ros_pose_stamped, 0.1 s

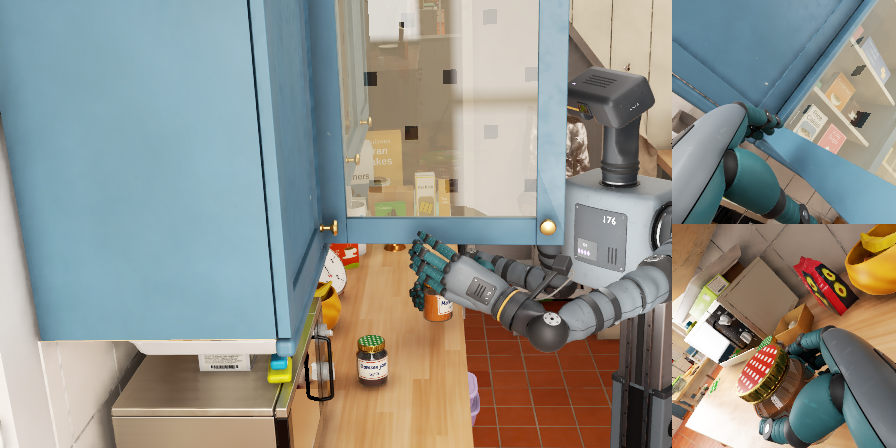R 192 -396 129, 65 75 -14, 76 -65 0, 61, tips 15 9 124, 21 84 125, 4 86 125, -13 88 122, -28 85 109. L 572 22 448, -43 -90 10, -82 34 -47, 96, tips 15 12 123, 21 -106 124, 4 -106 125, -13 -107 122, -28 -104 102. Camera 1573 996 955, -59 -75 -31, -77 63 -6
right_pose: {position: {x: 0.1917, y: -0.3963, z: 0.1294}, orientation: {x: -0.686, y: -0.314, z: -0.597, w: 0.274}}
right_gripper: {position: 0.0613}
right_thumb: {thumb_x: 0.0147, thumb_y: 0.0085, thumb_z: 0.1242}
right_index: {index_x: 0.0209, index_y: 0.0842, index_z: 0.1252}
right_middle: {middle_x: 0.0039, middle_y: 0.0855, middle_z: 0.1252}
right_ring: {ring_x: -0.0126, ring_y: 0.0877, ring_z: 0.1219}
right_little: {little_x: -0.0276, little_y: 0.0850, little_z: 0.1092}
left_pose: {position: {x: 0.5721, y: 0.0223, z: 0.4484}, orientation: {x: 0.209, y: -0.638, z: 0.536, w: 0.512}}
left_gripper: {position: 0.0960}
left_thumb: {thumb_x: 0.0150, thumb_y: 0.0120, thumb_z: 0.1231}
left_index: {index_x: 0.0211, index_y: -0.1057, index_z: 0.1242}
left_middle: {middle_x: 0.0040, middle_y: -0.1062, middle_z: 0.1253}
left_ring: {ring_x: -0.0125, ring_y: -0.1069, ring_z: 0.1215}
left_little: {little_x: -0.0282, little_y: -0.1044, little_z: 0.1022}

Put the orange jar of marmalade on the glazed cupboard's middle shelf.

right_pose: {position: {x: 0.1917, y: -0.3965, z: 0.1311}, orientation: {x: -0.686, y: -0.314, z: -0.596, w: 0.274}}
right_gripper: {position: 0.0465}
right_thumb: {thumb_x: 0.0162, thumb_y: 0.0408, thumb_z: 0.1183}
right_index: {index_x: 0.0209, index_y: 0.0664, index_z: 0.1232}
right_middle: {middle_x: 0.0044, middle_y: 0.0746, middle_z: 0.1233}
right_ring: {ring_x: -0.0120, ring_y: 0.0826, ring_z: 0.1219}
right_little: {little_x: -0.0270, little_y: 0.0835, little_z: 0.1093}
left_pose: {position: {x: 0.5721, y: 0.0220, z: 0.4498}, orientation: {x: 0.208, y: -0.638, z: 0.536, w: 0.512}}
